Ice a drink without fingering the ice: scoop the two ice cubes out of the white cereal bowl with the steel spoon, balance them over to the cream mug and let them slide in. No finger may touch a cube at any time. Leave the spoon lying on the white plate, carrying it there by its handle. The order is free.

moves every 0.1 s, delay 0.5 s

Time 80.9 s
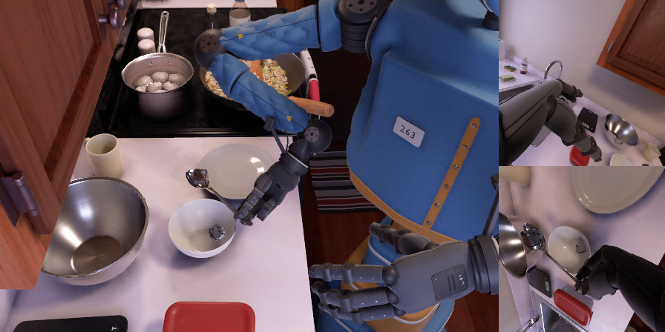C544 R493692409441509420479594526000t517540623i524554624m506553624r486543556e478643487 L529622336436549559571509570096t517513622i529394624m506393625r482393621e623666331

R472499520
R472501520
R472502519
R473503518
R474505517
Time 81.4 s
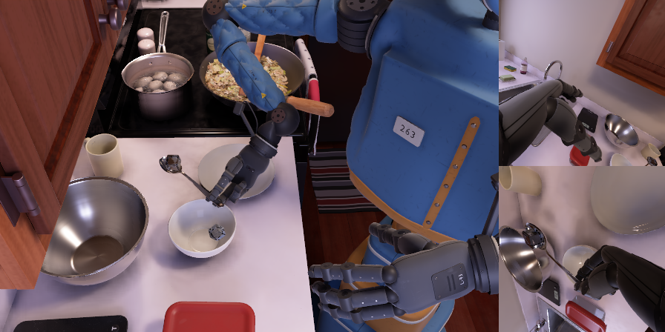C544 R477690420442508419480595524000t518540623i524554624m506552624r486543556e482634511 L529622336436549559571509570096t517513622i529394624m506393625r482393621e623666331

R474506516
R473506516
R473506516
R475506516
R478505515501500501500
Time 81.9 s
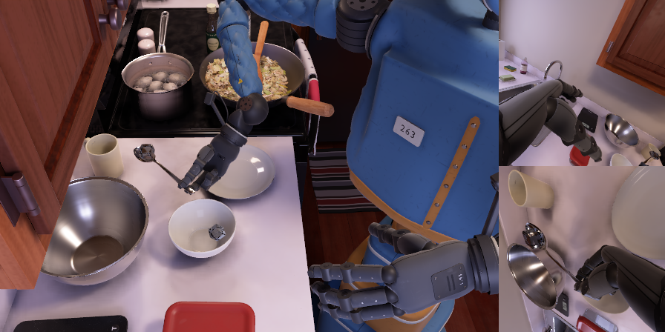C544 R461692431443508418480595523000t518540623i524554624m506552624r486543556e489629527 L529622336436549559571509570096t517513622i529394624m506393625r482393621e623665331

R481504512
R485502509t503522490m500494497
R489501507
R493501505
R496500504
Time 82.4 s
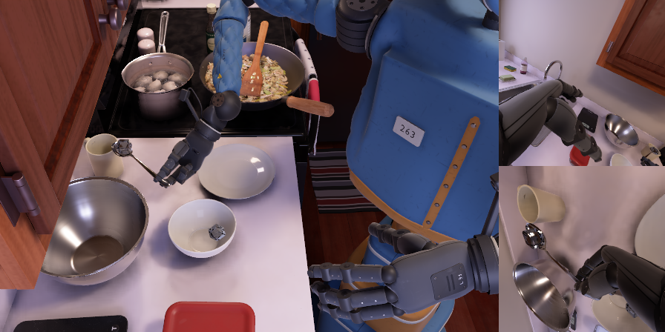C544 R446697439443508418480595523000t518540623i524554624m506552624r486543556e493627532 L529622336436549559571509570096t517513622i529394624m506393625r482393621e623665331

hold
hold
hold
hold
hold
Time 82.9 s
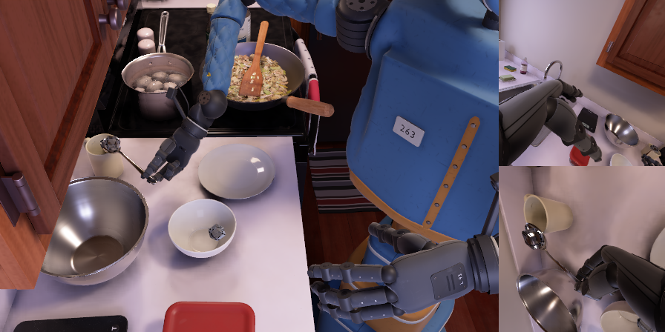C544 R439699444443508418479595523000t517540623i524554624m506552624r486543556e494627533 L529622336436549559571509570096t517513622i529394624m506393625r482393621e623665331

R502498499
hold
hold
hold
R501497499499500499500
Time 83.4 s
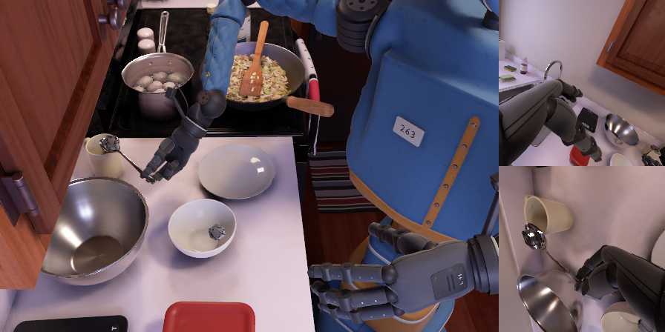C544 R438699444443508418480595523000t517540623i524554624m506552624r486543556e494627533 L529622336436549559571509570096t517513622i529394624m506393625r482393621e623665331

R501496499498501499500
R500494499497502498500
R500492497495503496500
R499490496493503494500
R499490496493503494500
R498489496493504494500
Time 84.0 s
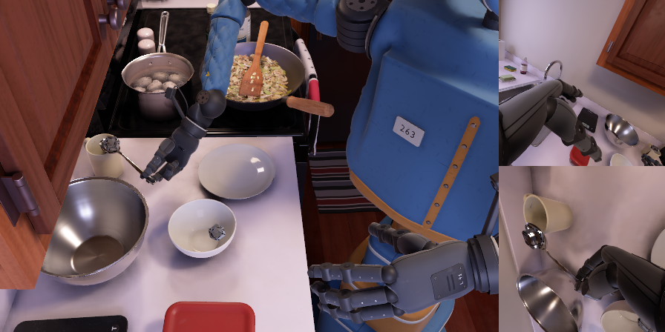C544 R438698443443508418481596522000t517540623i524554624m506552624r486543556e494627533 L529622336436549559571509570096t517513622i529394624m506393625r482393621e623665331

R498489496492504494500
R498490497492504494500
R498490497492504494500
R497489498493504495500
R497489498493503496500
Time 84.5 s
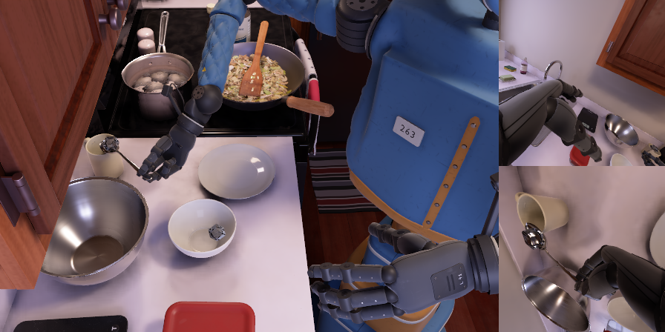C544 R437694442439504421491599513000t517540623i524554624m506552624r486543556e494627534 L529622336436549559571509570096t517513622i529394624m506393625r482393621e623665331

R497489498492503496500
R497489499492504496500
R496489499493504496500
R496490499493504496500
R496490499493504496500
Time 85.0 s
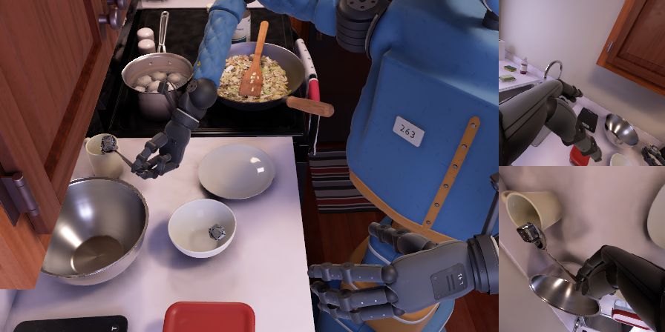C544 R435689440433500426503600498000t517540623i524554624m506552624r486543556e495626534 L529622336436549559571509570096t517513622i529394624m506393625r482393621e623665331

R496490500493504496500
R496490500493504497500
R497490500492504497500
R496490501492504497500
R496490501493504496500
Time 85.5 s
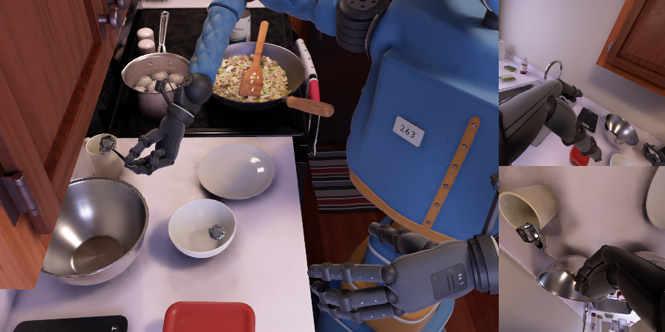C544 R432684440428495431510598483000t517540623i524554624m506552624r486543556e495625535 L529622336436549559571509570096t517513622i529394624m506393625r482393621e623665331

R496490501493504496500t503522491
R496490501493504497500
R496491501494503497500
R497492501495503498500
R498493501496502499500
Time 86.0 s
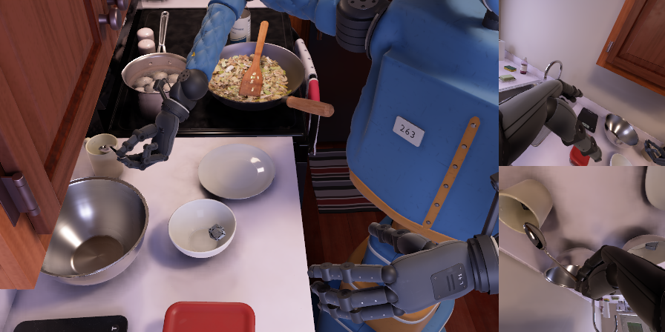C544 R428680440422491438515594468000t517540623i524554624m506553624r486543556e496625536 L529622336436549559571509570096t517513622i529394624m506393625r482393621e623665331

R500496501497501499500
R501497500
R501498500
hold
hold
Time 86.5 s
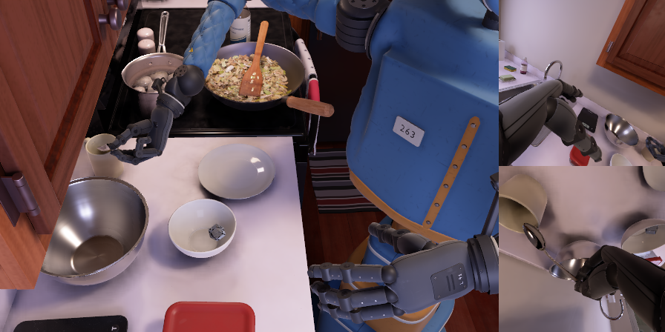C544 R425676441418489444518588457000t517540623i524553624m506553624r486543556e496625536 L529622336436549559571509570096t517513622i529394624m506393625r482393621e623665331

R503496499500501500500
R505493498499501500500
R508488496498501500500
R511484493497502500500
R518482488495505500500
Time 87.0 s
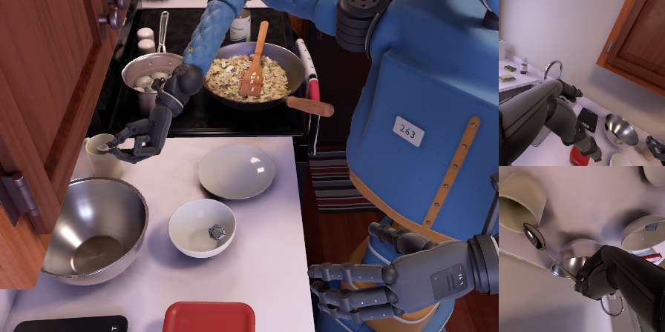C544 R425675441417489445519587455000t517540623i524553624m506553624r486543556e496625536 L529622336436549559571509570096t517513622i529394624m506393625r482393621e623665331

R524481483494507500500
R529482477494508500500
R533485472495509500500
R536489469495510500500
R537492467495511501500
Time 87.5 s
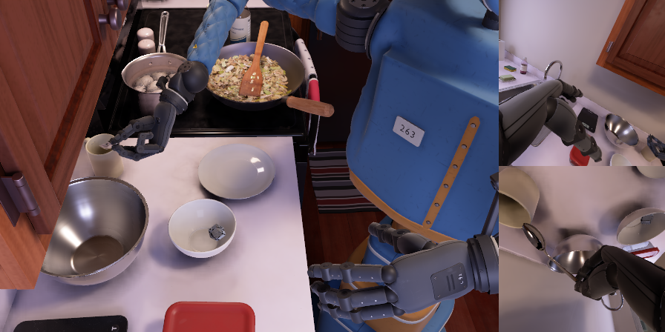C544 R428670439415487448517585451000t517540623i524553624m506553624r486543556e497624537 L529622336436549559571509570096t517513622i529394624m506393625r482393621e623665331

R537495465494512501500
R535499464495512501500e471511434
R532503463495512502500e476513425
R530506461495512502500
R529510461496512501500
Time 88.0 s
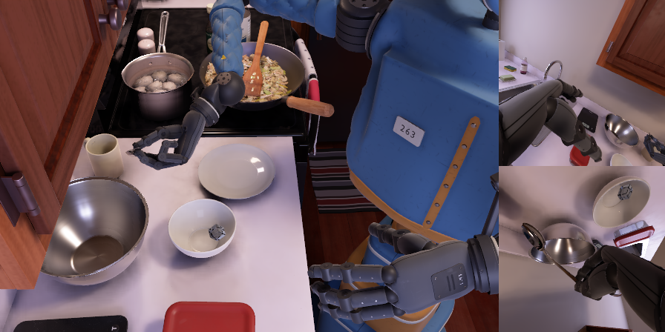C544 R445663425408483465508580440000t517540623i524553624m506553624r486543556e490626529 L529622336436549559571509570096t517513622i529394624m506393625r482393621e623665331

R528512462496512501500
R525515467496511502500
R521518473497509502500
R516521480498506501500
R510523487499504501500e512515474
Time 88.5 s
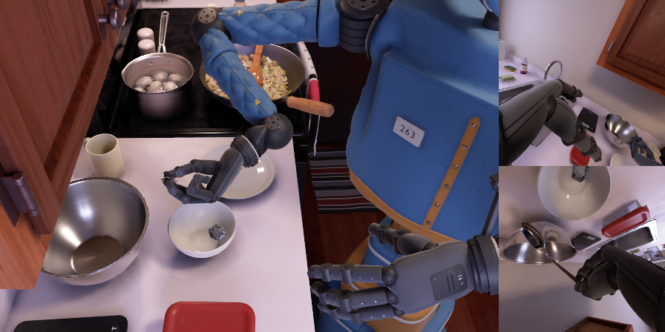C544 R462665405403479488493573432000t517540623i524553624m506553624r486543556e477633493 L529622336436549559571509570096t517513622i529394624m506393625r482393621e623666331

R506524493500503501500
R503523497
R502520500
R503516500500500500500
R503512500501500500500
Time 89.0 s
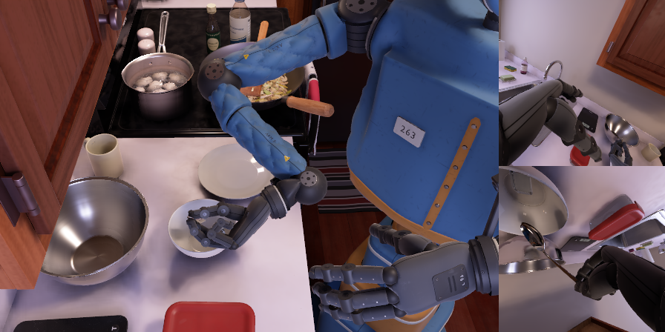C544 R473675390403476506479569431000t517540623i524553624m506553624r486543556e482646462 L529622336436549559571509570096t517513622i529394624m506393625r482393621e623665331

R502508501
R502505501
R501503501
hold
hold
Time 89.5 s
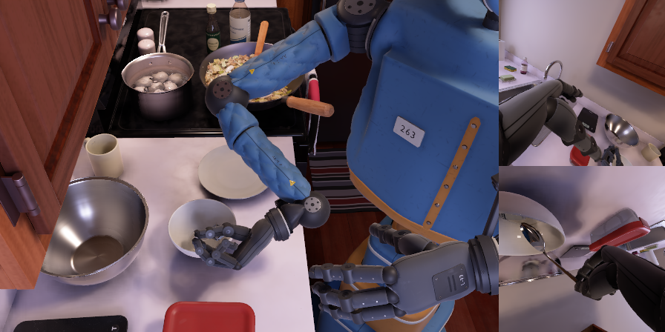C544 R474687388403475508477569431000t517540623i524553624m506553624r486543556e486653457 L529622336436549559571509570096t517513622i529394624m506393625r482393621e623665331

hold
hold
hold
R500498501500500501500
hold
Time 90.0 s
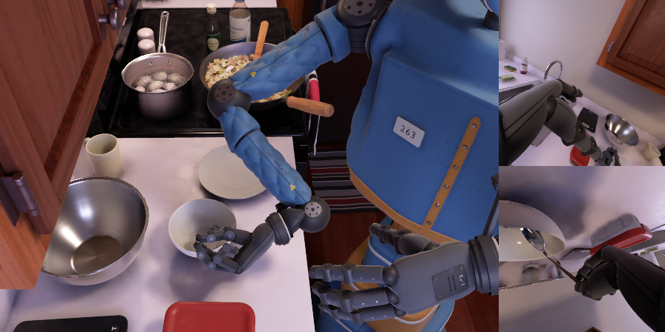C544 R474689388403475508477570432000t517540623i524553624m506553624r486543556e487654457 L529622336436549559571509570096t517513622i529394624m506393625r482393621e623665331

hold
R501499501
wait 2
R502499502
R503499502501500500500
R505500502501500501500
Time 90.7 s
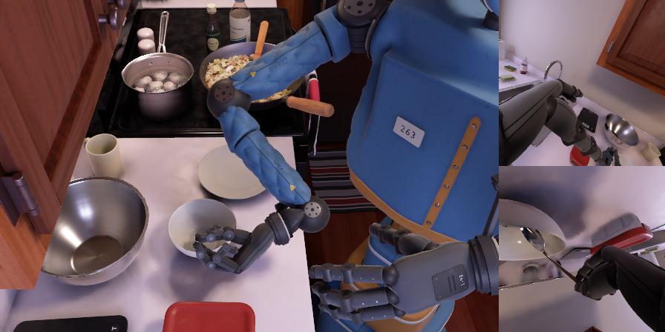C544 R474689388404474507476569432000t517540623i524553624m506553624r486543556e487654457 L529622336436549559571509570096t517513622i529394624m506393625r482393621e623665331

R507501502501499502500
R508502502502499502500
R509502502502499502500
R509501503502499503500
R509501504502499503500
R508500505501499502500
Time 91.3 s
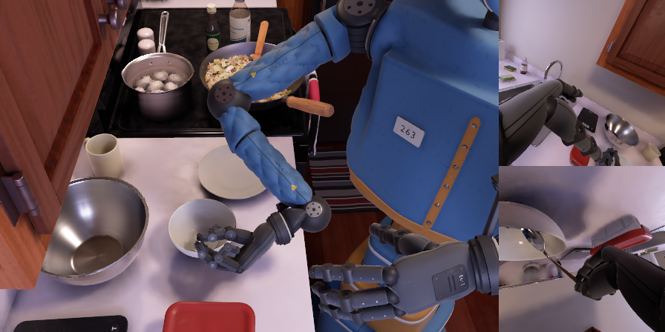C544 R475689389404474507476570432000t517540623i524553624m506553624r486543556e487655457 L529622336436549559571509570096t517513622i529394624m506393625r482393621e623665331

R508499506501499503500
R507499507502498503500
R508501506504497503500e499498498
R507501506506497504500
R506501505506497504500
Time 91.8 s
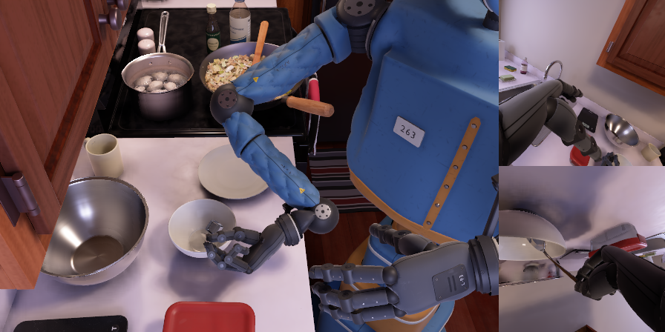C544 R480691390405469504474571435000t517540623i524553624m506553624r486543556e488657455 L529622336436549559571509570096t517513622i529394624m506393625r482393621e623665331

R504501503504497503500
R503500502503498502500
hold
R501499501
hold
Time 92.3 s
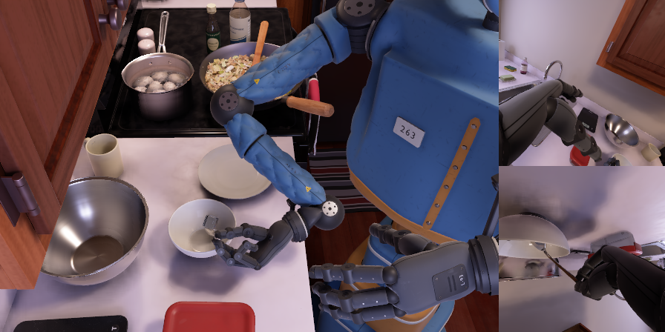C544 R484691392407463497473574438000t517540623i524553624m506553624r486543556e488657455 L529622336436549559571509570096t517513622i529394624m506393625r482393621e623666331

hold
R501500502502500500500
R500501502503500500500
R500501503505500500500
R500502504508500500500
R500503503510500500500
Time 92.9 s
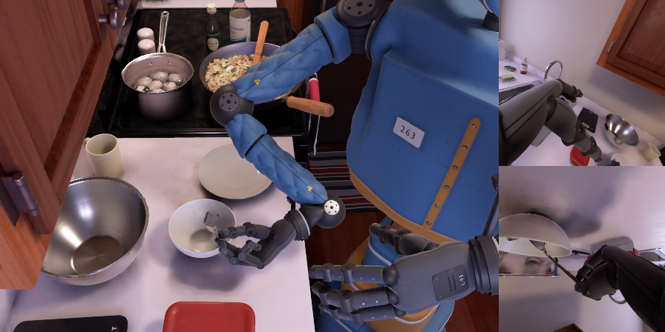C544 R485692393408461493473575440000t517540623i524553624m506553624r486543556e488657455 L529622336436549559571509570096t517513622i529394624m506393625r482393621e623666331

R500503503511500500500
R502503502511498500500
R503504501510497499500
R503505500510497498500
R503505500510496497500
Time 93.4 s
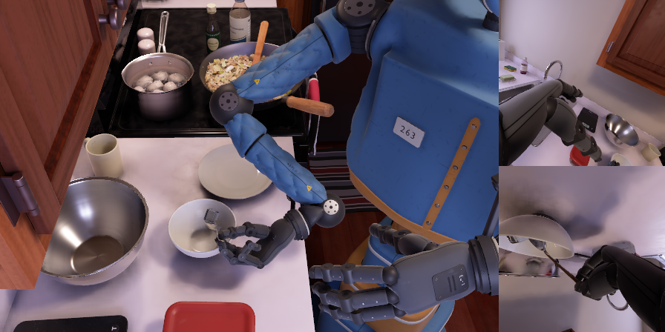C544 R485693394408462490473580446000t517540623i524553624m506553624r486543556e488656455 L529622336436549559571509570096t517513622i529394624m506393625r482393621e623666331

R503504500509496497500
R502504500508497498500
R502502500506498499500
R501501500504499499500
hold
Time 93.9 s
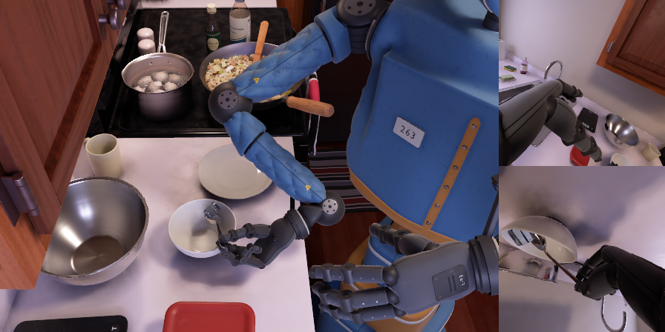C544 R485696393408467479476589462000t517540623i524553624m506553624r486543556e488655455 L529622336436549559571509570096t517513622i529394624m506393625r482393621e623666331

hold
hold
R501499501501500500500
R501500501502499500500
R502501501504499499500
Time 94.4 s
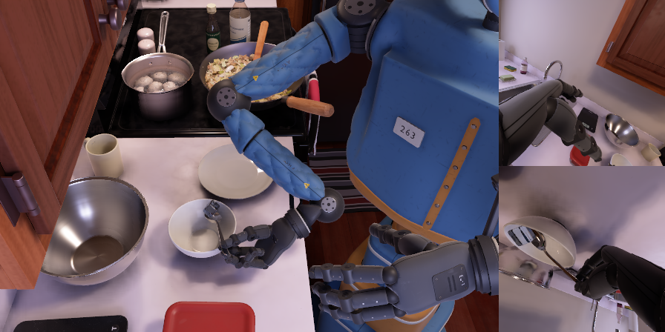C544 R486699393408473471481595473000t517540623i524553624m506553624r486543556e487654455 L529622336436549559571509570096t517513622i529394624m506393625r482393621e623666331

R502502501506498499500
R503503500507497498500
R503504501509497498500
R503504501510498498500
R503504501510498497500
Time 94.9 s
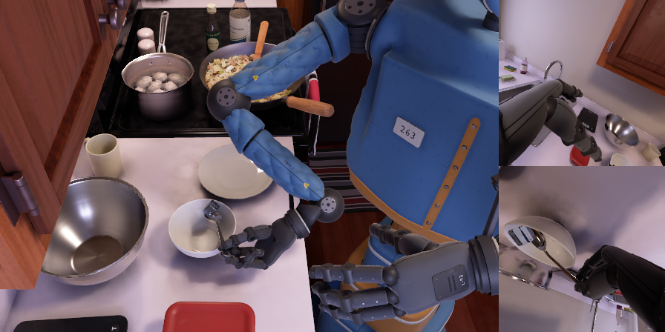C544 R486699393408474470482595475000t517540623i524553624m506553624r486543556e487654455 L529622336436549559571509570096t517513622i529394624m506393625r482393621e623666331

R503503501510497497500e499492496
R502503501510497497500
R502502501510498497500
R503501502511498497500
R503500501510497498500
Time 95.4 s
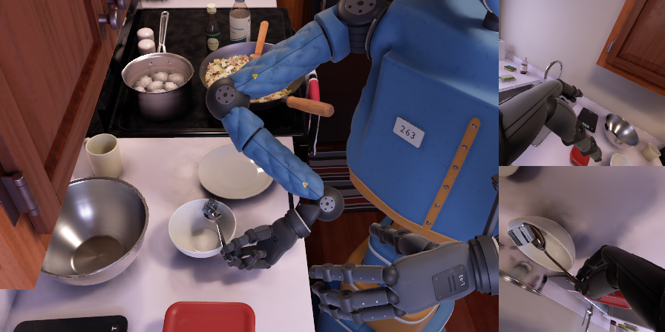C544 R487702392409482462486598488000t517540623i524553624m506553624r486543556e486652455 L529622336436549559571509570096t517513622i529394624m506393625r482393621e623666331

R503499501510496498500
R504497502509495499500
R505495504508495500500
R506492505507494501500
R507488505506492501500
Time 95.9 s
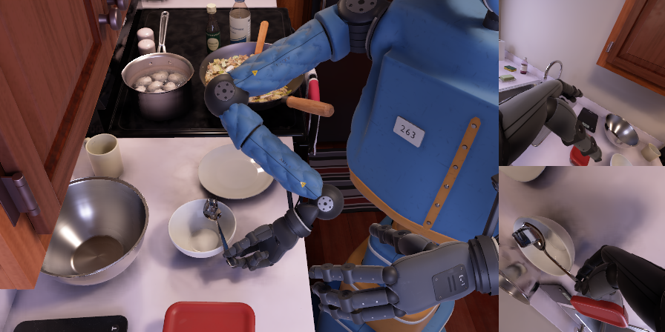C544 R488705393410496456492599507000t517540623i524553624m506553624r486543556e486649454 L529622336436549559571509570096t517513622i529394624m506393625r482393621e623666331

R508485507504491501500t504522491m500493496
R508483508503490501500
R507482509502490501500
R507481509500491501500
R507484508500492501500
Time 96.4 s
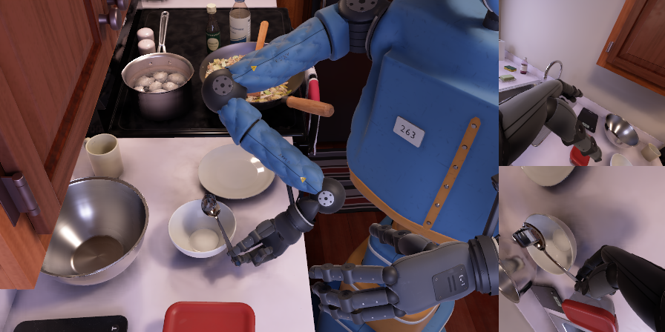C544 R491704393415505447491597522000t517540623i524553624m506553624r486543556e484646454 L529622336436549559571509570096t517513622i529394624m506393625r482393621e623665331

R506487506500493500500
R504490504500496500500
R502494503500498500500
R501497502500499501500
hold
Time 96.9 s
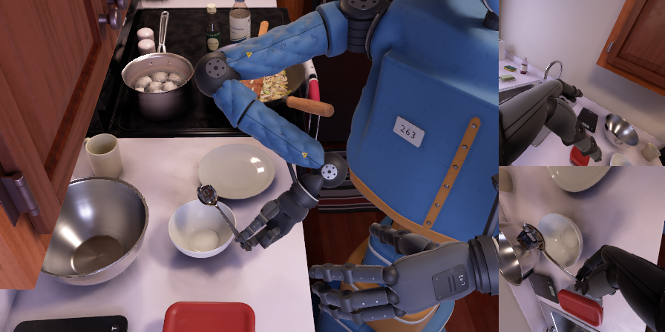C544 R495694397427506432485596525000t517540623i524553624m506552624r486543556e480638460 L529622336436549559571509570096t517513622i529394624m506393625r482393621e623665331

hold
hold
R499498503
R497498505500499500500
R493498508
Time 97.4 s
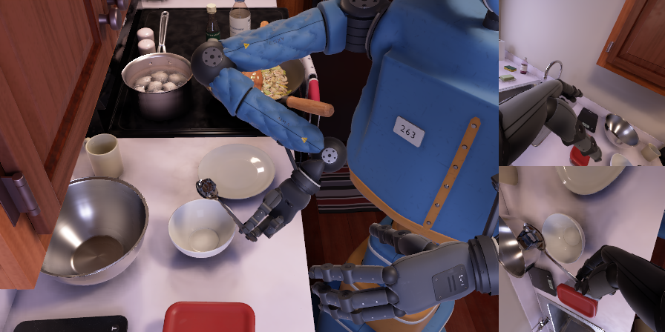C544 R497691398431506428484596524000t517540623i524553624m506552624r486543556e479636462 L529622336436549559571509570096t517513622i529394624m506393625r482393621e623665331

R489498511500499500500
R485498515500498500500
R482497519500498500500
R478496522500498500500e496494547
R475497525500497500500e500500560
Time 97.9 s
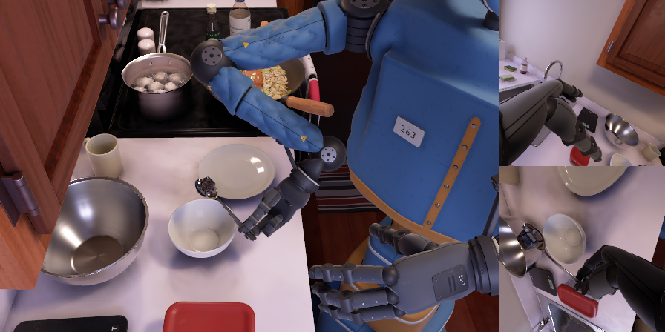C544 R496691399432506427484596524000t517540623i524553624m506552624r486543556e479635464 L529622336436549559571509570096t517513622i529394624m506393625r482393621e623665331

R474497527500497500500e505500564
R473498527500497500500
R472498525500497501500e513495554
R473500524500497501500e516497549
R473501523
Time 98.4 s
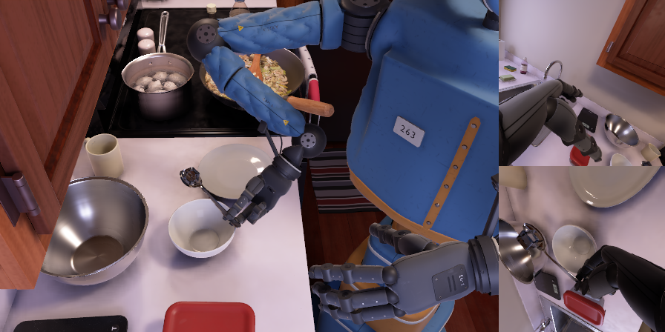C544 R487690408434507425483596523000t517540623i524553624m506552624r486543556e476631481 L529622336436549559571509570096t517513622i529394624m506393625r482393621e623665331

R473502522500498500500
R473504520501498500500
R474505520501498501500
R474506519
R474506519
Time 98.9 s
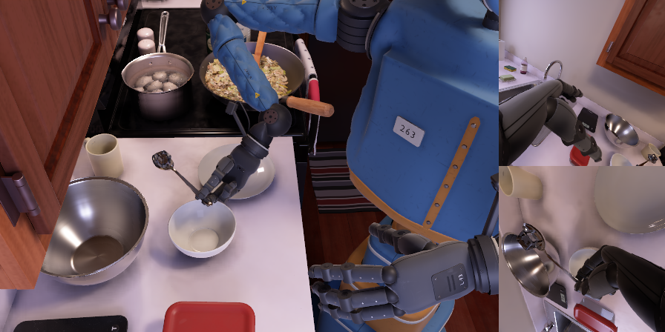C544 R471690421438506421482596522000t517540623i524553624m506552624r486543556e482630513 L529622336436549559571509570096t517513622i529394624m506393625r482393621e623666331

R474506518500499500500
R475506517
R478505516501499501500
R481504514501499501500
R485503511
